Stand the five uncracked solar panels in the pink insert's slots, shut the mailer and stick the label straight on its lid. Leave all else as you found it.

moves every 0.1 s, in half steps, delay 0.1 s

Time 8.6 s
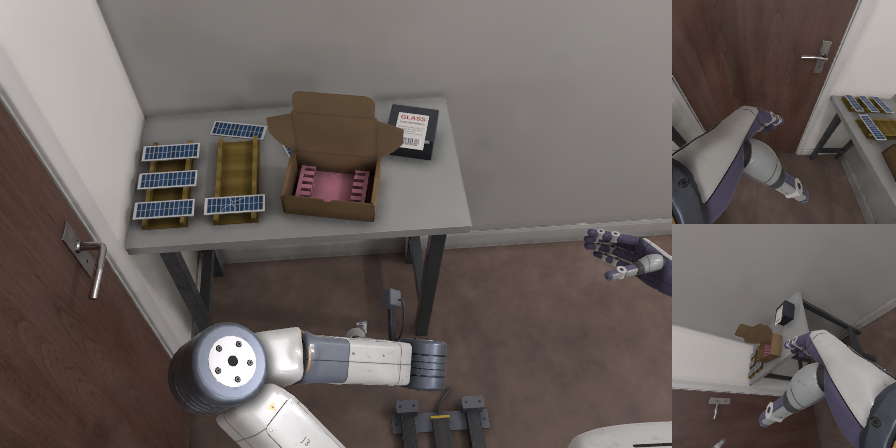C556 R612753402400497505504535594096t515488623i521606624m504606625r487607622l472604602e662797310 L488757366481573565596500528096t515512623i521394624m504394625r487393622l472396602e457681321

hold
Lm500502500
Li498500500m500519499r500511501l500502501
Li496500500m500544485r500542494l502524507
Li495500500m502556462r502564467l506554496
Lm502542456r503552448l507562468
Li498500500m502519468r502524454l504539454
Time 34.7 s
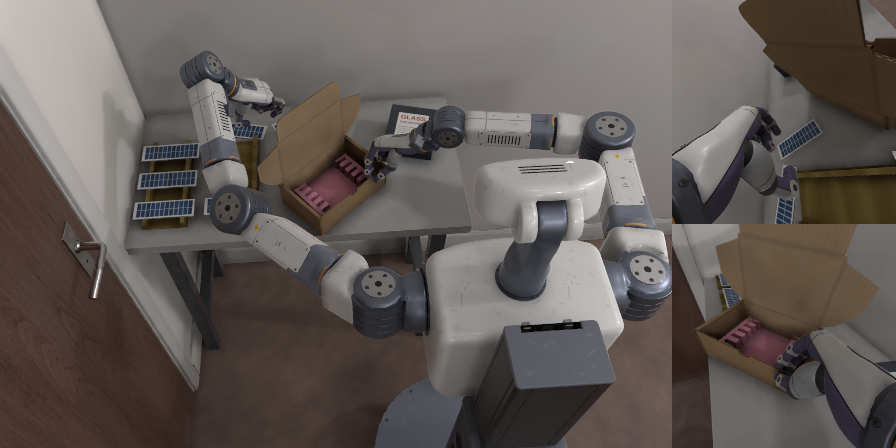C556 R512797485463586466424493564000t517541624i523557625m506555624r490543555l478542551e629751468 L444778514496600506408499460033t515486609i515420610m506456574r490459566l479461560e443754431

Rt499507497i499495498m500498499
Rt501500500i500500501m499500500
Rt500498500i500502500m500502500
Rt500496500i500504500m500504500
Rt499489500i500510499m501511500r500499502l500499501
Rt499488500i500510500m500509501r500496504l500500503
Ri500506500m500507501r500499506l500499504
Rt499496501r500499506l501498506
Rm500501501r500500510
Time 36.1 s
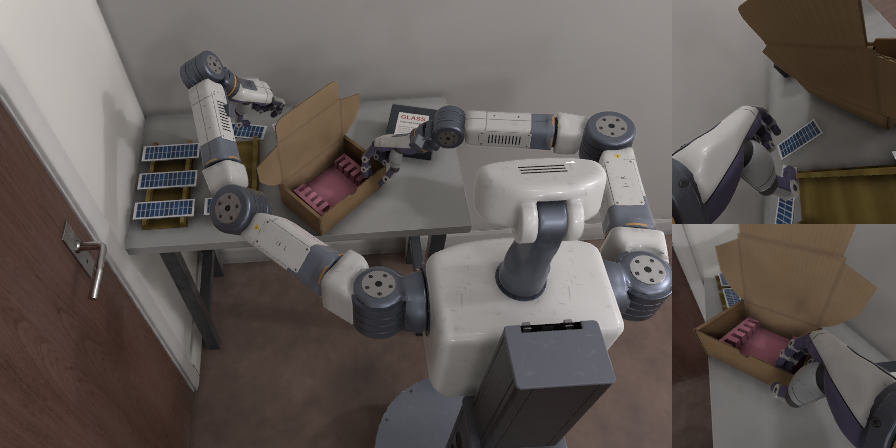C556 R512797485463587466424493564024t515527625i523567625m506566625r490540570l478540559e629751468 L444778514496600506408499460033t515486609i515420610m506456574r490459566l479461560e443754431

R492446487501504503500r500500498
R479442469506512508500r500500496
R458454451507516509500t500496500i500504501m500504500
R437472437506518508500
R425494431501516504500i500503500r500500499
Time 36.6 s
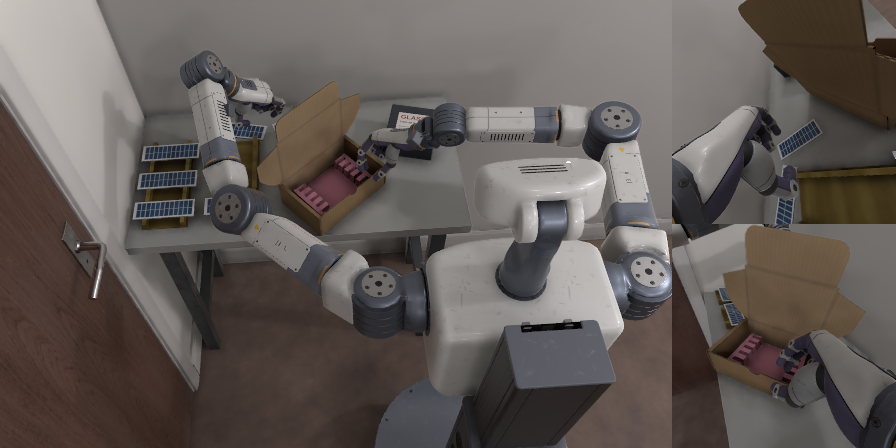C556 R506785478457586472429487570028t515525625i523568625m506568625r490541567l478540559e625742468 L444778513496600506408499460033t515486609i515420610m506456574r490459566l479461560e443754431

R419510429496514499500e418496498
R428516440494508494500
R442514454493504491500e432506493
R465508473494502494500e457518495
R487504489e484512498
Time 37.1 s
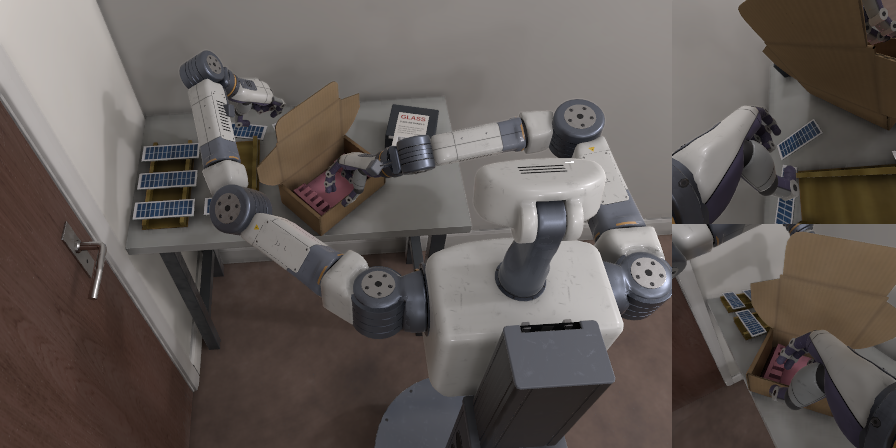C556 R489787464457586473435492575032t515523625i523570625m506570625r490541567l478540559e609742467 L443778513496600506408499460033t515486609i515420610m506456574r490459566l479461560e443754431

R499500497498500499500
hold
hold
R500518500500498500500t500503500i500497500m500497500e499524502
R500536500500496500500t500507499i500499500m500497499r500500499e502546501 Le498492499
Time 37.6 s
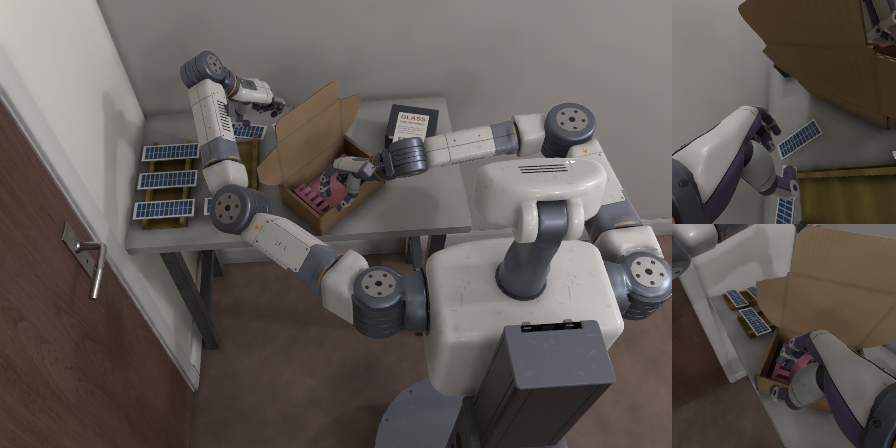C556 R487787462458586471435494576032t515523625i523570625m506570625r490541567l478540559e606745467 L443779514496600506408499460033t515486609i515420610m506456574r490459566l479461560e443754431

R500544500500496500500t500503500i500498500m500498500e498546499
R499542502e499548497
R499528502e503546497
R500516500t500499500e503536497
hold
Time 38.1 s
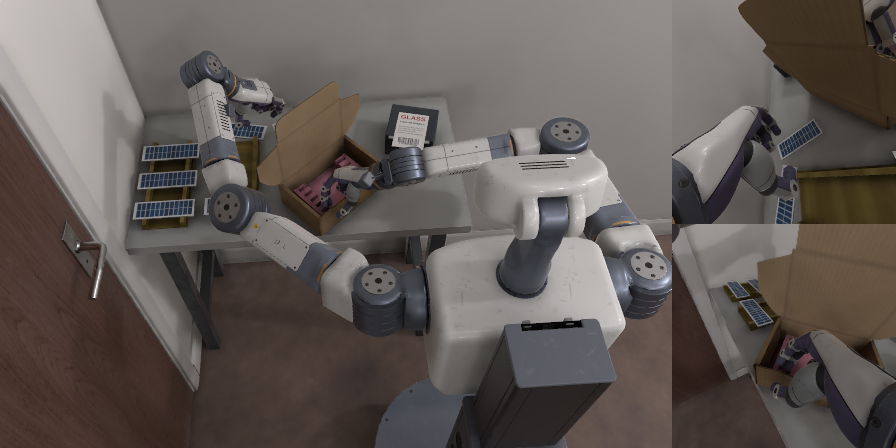C556 R487796462459586470433494574026t515527625i523568625m506568625r490541566l478540559e607755467 L443779514496600506408499460033t515486609i515420610m506456574r490459566l479461560e443753431

hold
hold
Rt500505500i500490500m500490500
hold
Rt500505500i500495500m500494500
Rt500505500i500496500m500497500
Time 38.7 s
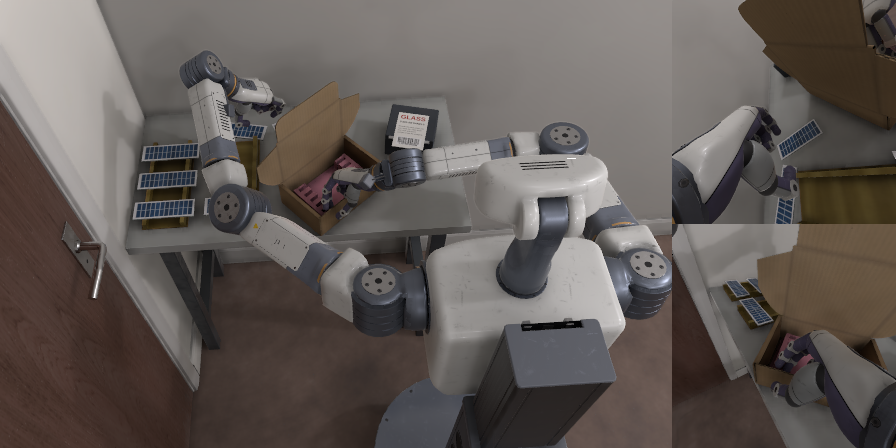C556 R487797462459586470433494574014t515530625i523559625m506559626r490541566l478540559e607757466 L443778514496600506408499460033t515486609i515420610m506456574r490459566l479461560e443753431

Rt500505500
Rt500501500i500499500
Rt500506498i500497499m500496498l501500500
Rt500502500i500499500m500499500
Rt500504500i500496500m500495500
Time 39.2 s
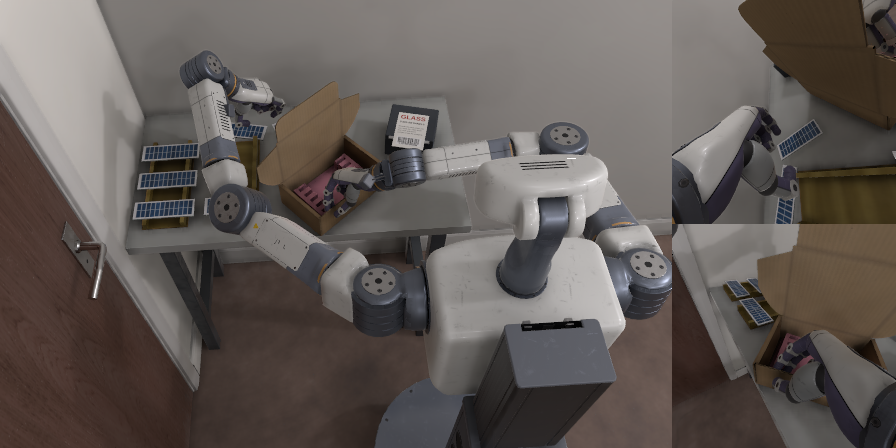C556 R487797462459586470433494574004t515537624i524556625m506556625r490541566l479540559e607757466 L443778514496600506408499460033t515486609i515420610m506456574r490459566l479461560e443753431

Ri500496501
Rt500504500i500495500m500495500
Rt500501500m500499500
Rt500507498i499497498m499496498
Rt501514495i498494497m499493496r500500497l500500498
Rt502519492i498492496m499491495
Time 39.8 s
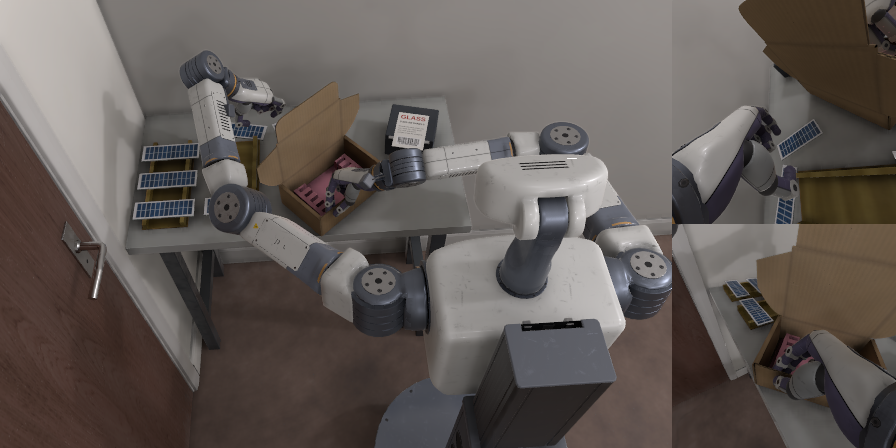C556 R487797462459586470433494574000t515538625i524553625m506553626r490541566l479540559e607757466 L443778514496600506408499460033t515486609i515420610m506456574r490459566l479461560e443753431

Rr500500497l500500497
Rt502518493i498492497m499491495r500500497
Rr500500497l501501498
Rr500500497l501501498
Rr500500497l500501498
hold
Rr500501497l500500498
hold
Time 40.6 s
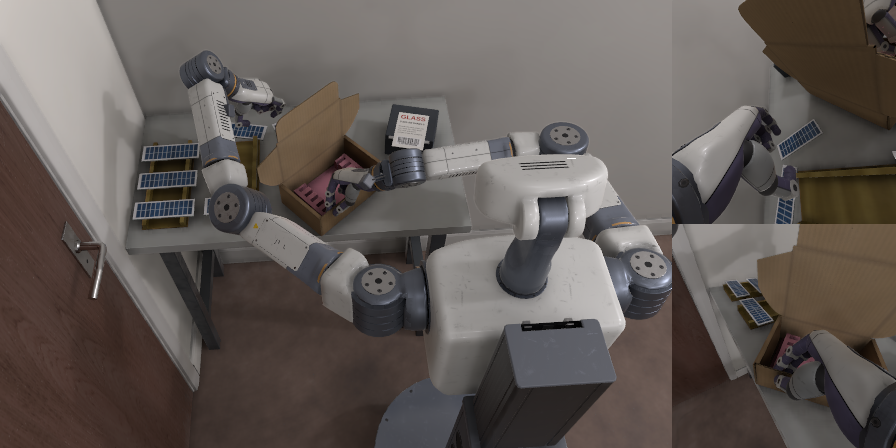C556 R487797462459586470433494574000t515540624i523553625m505553625r490541558l479541553e607757466 L443778514496600506408499460033t515486609i515420610m506456574r490459566l479461560e443753431

R502500501500498500500l500501498
R510500501500492500500
R520502505500484500500r499501499
R530502506500474500500
R537502509501468498500
R542504513501466498500
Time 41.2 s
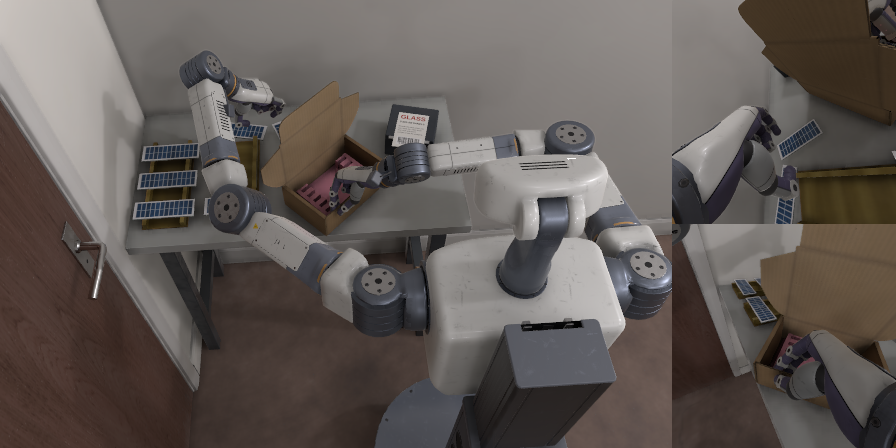C556 R492797463463586465424494565000t515540624i523553625m505552625r490542556l478542551e612756467 L443778513496600506408499460033t515486609i515420610m506456574r490459566l479461560e443753431

R543504515500464500500
R543504517500464500500
R544504520498464499500t500517493i498490496r500501499
R544504524499464497500
R546504527501462498500
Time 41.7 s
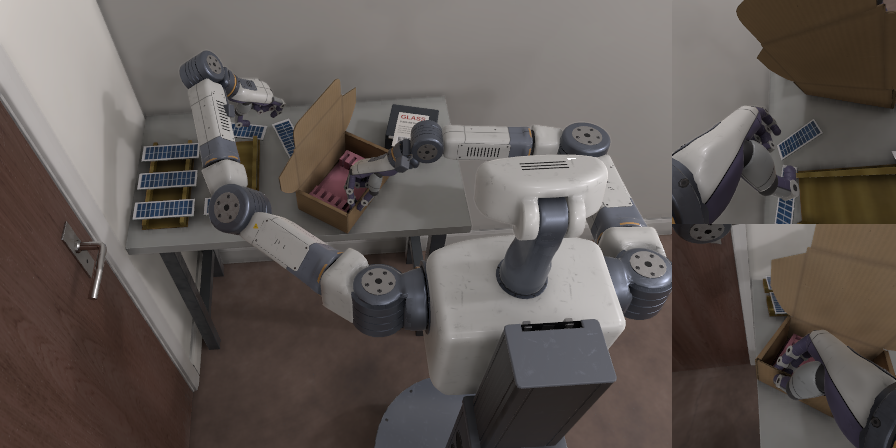C556 R503797466476586456408494538000t516540624i523554626m505552625r490542556l478542551e619761467 L443778513496600506408499460033t515486609i515420610m506456574r490459566l479461560e443753431

R543504528500462500500
R541504529498462499500m501493497
R540504531499462497500
R539504533501462498500
R538504543503464499500t496517493i498489495m499494497
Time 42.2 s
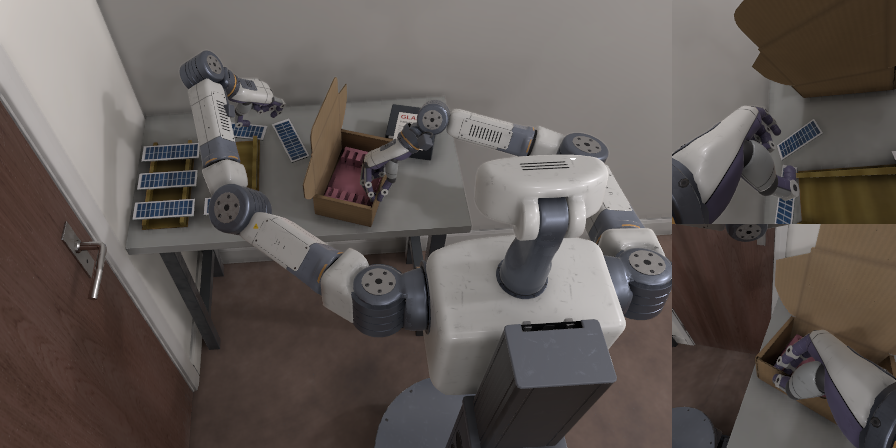C556 R514797472492586450400494505000t519540624i524554626m507551625r490543556l478542551e616765466 L443778513496600506408499460033t515486609i515420610m506456574r490459566l479461560e443753431

R536504549500466500500
R531504543498468499500e458480500
R525504530499472497500e460472500
R517504519501480496500t495516493i497490496m499492496e468476499
R511504512501486498500e477482498
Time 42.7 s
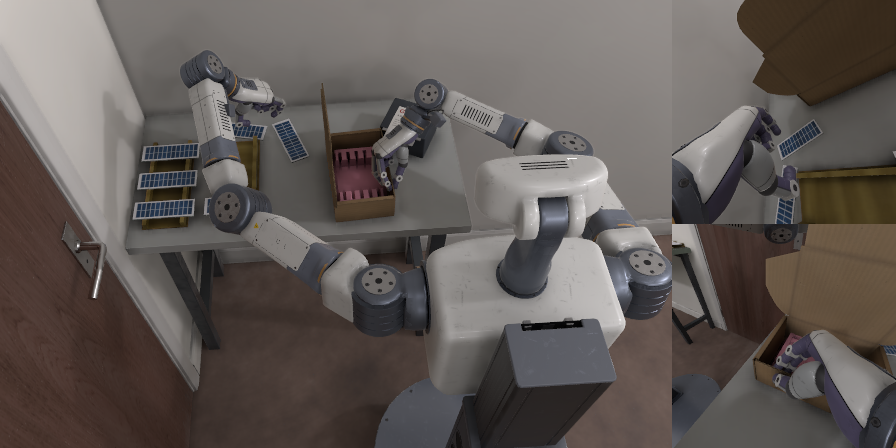C556 R522797481504586449402493480000t518540624i524554625m506552625r490543556l478542551e609762466 L444779514496600506408499460033t515486609i515420610m506456574r490459566l479461560e443753431

R507504509
hold
hold
hold
R487504489501498498500e487494500
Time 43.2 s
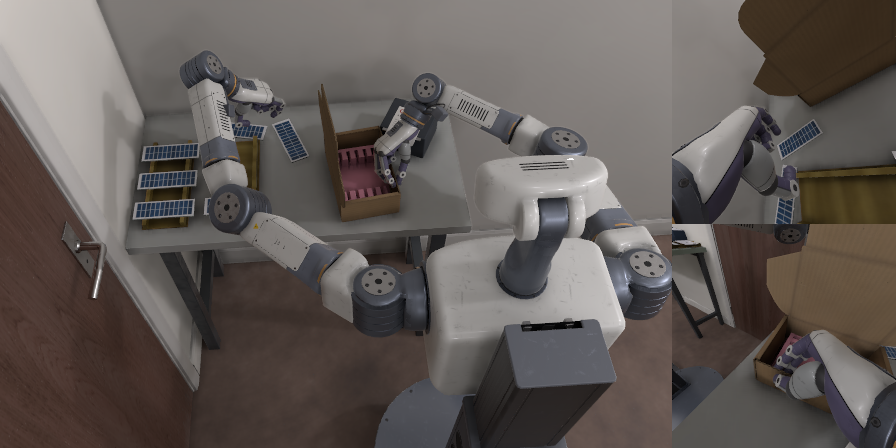C556 R523797482507586450404493474000t517540624i524553625m505552625r490543556l478542551e606760466 L443778513496600506408499460033t515486609i515420610m506456574r490459566l479461560e443753431

R474504478501494498500e480484497
R466504471501492498500
R466504471501492498500t495518493m500495498
R476504479
hold
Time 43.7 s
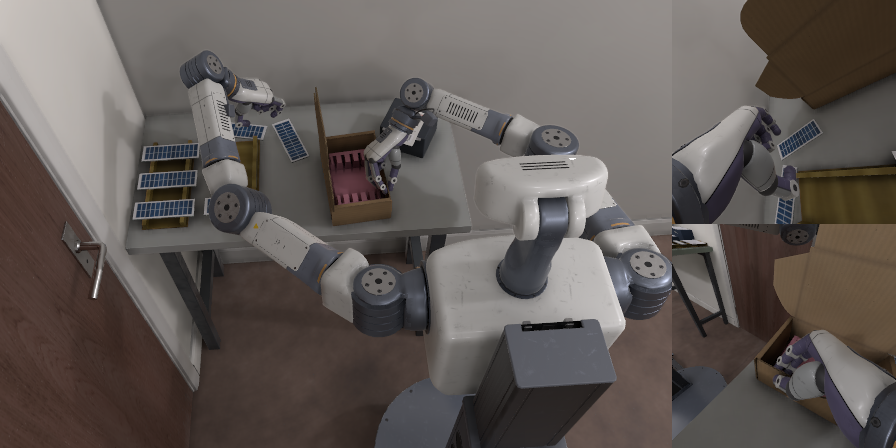C556 R517797477510587451405494469000t516539624i524553625m505550624r490543556l478542551e601757465 L443778514496600506408499460033t515486609i515420610m506456574r490459566l479461560e443753431

hold
hold
R500500500500500500500
hold
hold
hold
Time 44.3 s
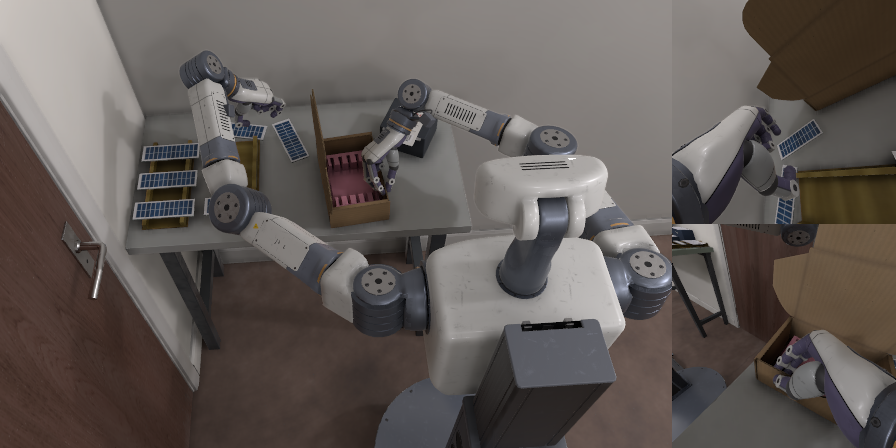C556 R516797477510587451405493469000t516540624i524554625m506551625r490543556l478542551e600757465 L443778514496600506408499460033t515486609i515420610m506456574r490459566l479461560e443753431

Rt496511496i499494498m500497499 L512526515502500494500
Rt499502500i500499500m500499500 L524554528505502487500
Rt500498500i500502500m500502500 L535580540505502487500
Rt500496500i500504500m500504500 L537586545505500491500
R500498500t499492499i500508499m500510499r500499501l500499501 L542590549500500500500
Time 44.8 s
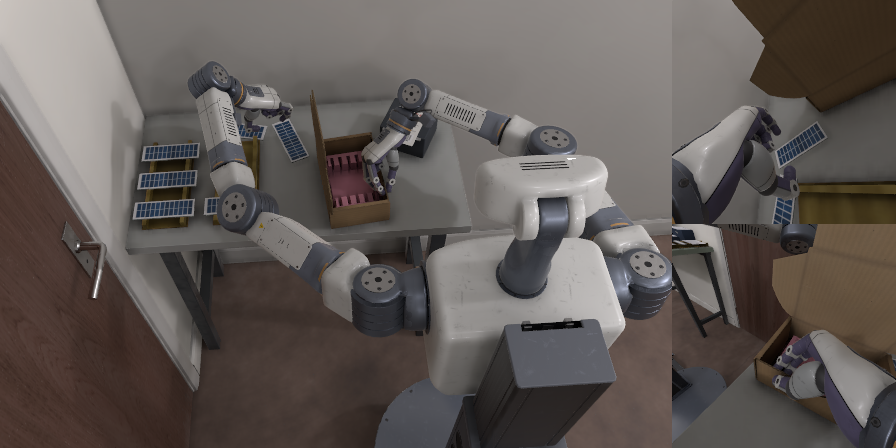C556 R516797477510587451405494469001t517538625i524555626m506552625r490543556l478542551e600757465 L449790520503600509408507461033t515486609i515420610m506456574r490459566l479461560e446758433

R501492498t499487499i500512500m500514500r500499502l500500503 L543584547497500509500
R500474500t499492500i500509500r500500505l501498505 L537570539495498513500
R500454500502502501500r500499504l500499503 L526552528495498513500
R499442497507506505500i500501500m501502500r500499507l501498505 L512526513
R501438496513510511500t500503500i500499500m501500500r500498506l501499504
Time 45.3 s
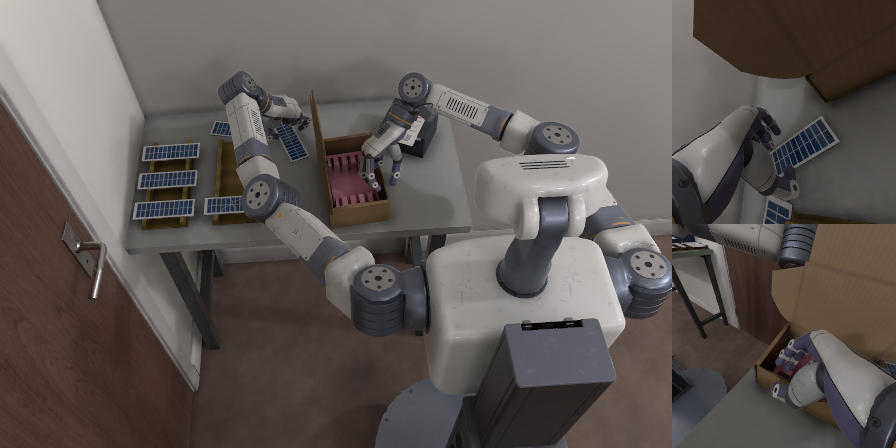C556 R516791477510587452405494470025t515527624i524567625m506566625r490541560l478540555e601755465 L457808529496600505408499460033t515486609i515420610m506456574r490459566l479461560e457763442

R504440495517514517500t500507499i500497499m500498499r500499504l501499503e567468513 L500500500
R503440492520518520500t500502500i500498500m500498500r500500502l500500502
R503440492522520523500t500505499i499497500m500497500l501500500
R503440492524520523500t500498500i500501500m500501500l500500501
R503442491524520523500i500500501m500500501
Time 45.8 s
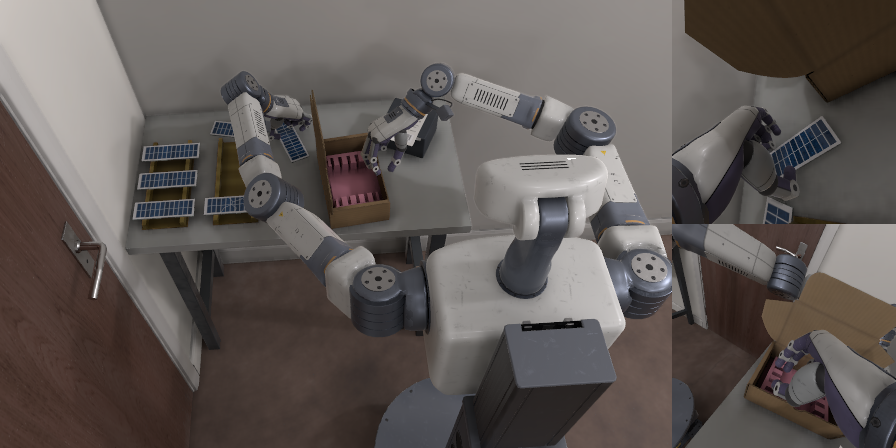C556 R516774476487595470403481483017t515532624i523564625m506564625r490540566l479539559e620747468 L458808529496600506408499460033t515486609i515420610m506456574r490459566l479461560e458763443

R503442491524520523500i500501500
R503442491524520523500m500499500e557464495
R503442491522520523500
R503442491522520523500
R501444490522520523500
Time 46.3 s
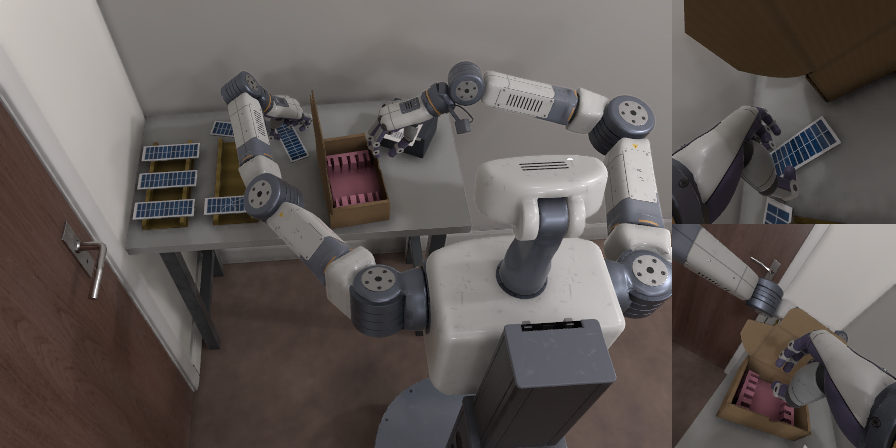C556 R516759474464593495407464494020t515530624i523565625m506564625r490540566l478539560e634738467 L458808529496600506408499460033t515486609i515420610m506456574r490459566l479461560e458763443

R501444490524520523500
R501444490524520521500
R501444490524520521500e529432478
R501444490524520523500e524440479
R500446489524518523500e517470487
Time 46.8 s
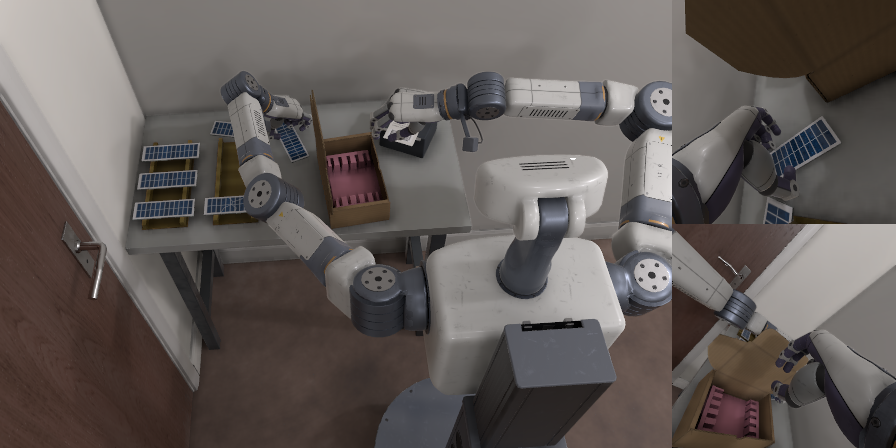C556 R516745473450584519414449500020t515530624i523565625m506564625r490540566l478539560e642726463 L458808529496600506408499460033t515486609i515420610m506456574r490459566l479461560e458763443

R500448489522518521500e506508500
R498444493522520523500e499530508
R499446496522520523500
R500454494519516519500
R499468496514512514500
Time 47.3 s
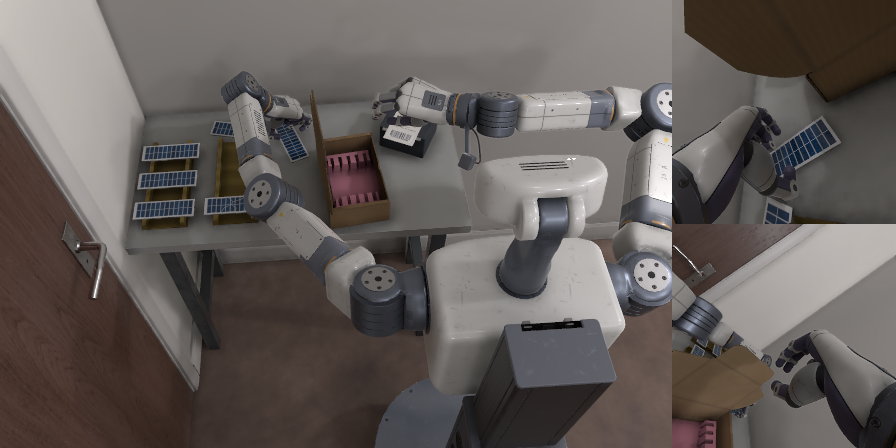C556 R515730471440566545427432502020t515530624i523565625m506564625r490540566l478539560e643729463 L458808529496600506408499460033t515486609i515420610m506456574r490459566l479461560e458763443

R499482497
R500494500503502503500
hold
hold
hold
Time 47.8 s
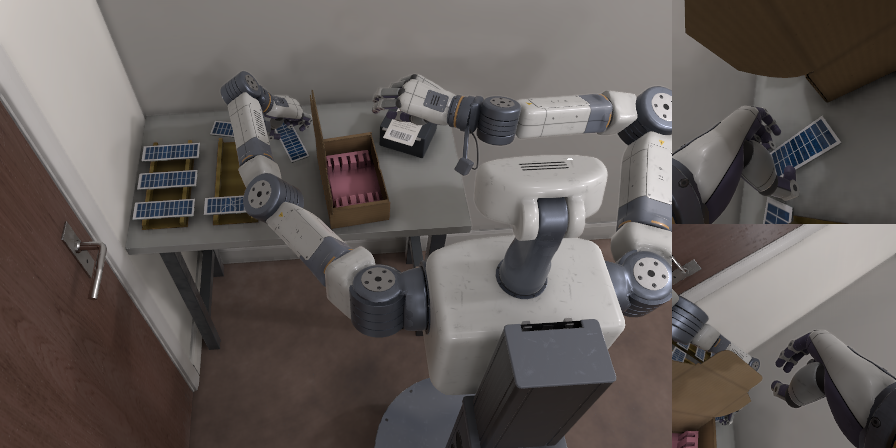C556 R515727471439562549429429502020t515530624i523565625m506564625r490540566l478539560e642731464 L458808529496600506408499460033t515486609i515420610m506456574r490459566l479461560e458763443

L499512497t500501500
L498524495
L496530494
L497524497
L499516497
